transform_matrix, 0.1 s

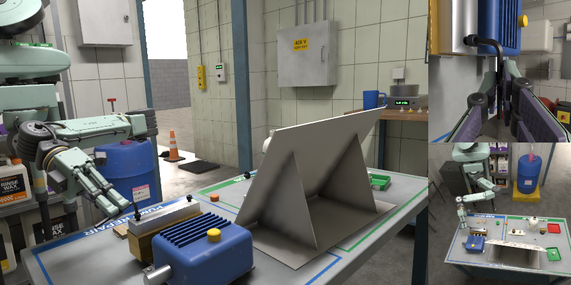R 804 -106 136, 86 12 -49, 50 -9 86, 5. Base. Camera 1292 -413 361, -60 77 -20, 80 60 -6
matrix: -0.059 0.501 0.863 0.804 0.988 -0.095 0.123 -0.106 0.143 0.860 -0.490 0.136; gripper: 0.005
base: 0.000 0.000 0.000

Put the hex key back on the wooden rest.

matrix: -0.059 0.502 0.863 0.804 0.990 -0.083 0.116 -0.105 0.130 0.861 -0.492 0.136; gripper: 0.000
